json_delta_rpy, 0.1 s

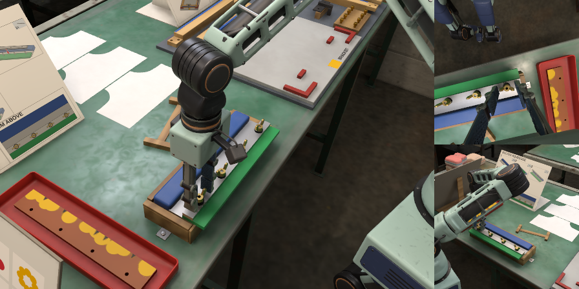R 377 257 915, -1 0 -100, -30 95 0, 44. Base. Camera 12 571 1520, 51 -49 -70, -65 -75 5

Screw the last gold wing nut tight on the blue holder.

{"arm": {"rotation": {"roll": 0.4, "pitch": -0.1, "yaw": 12.9}}}
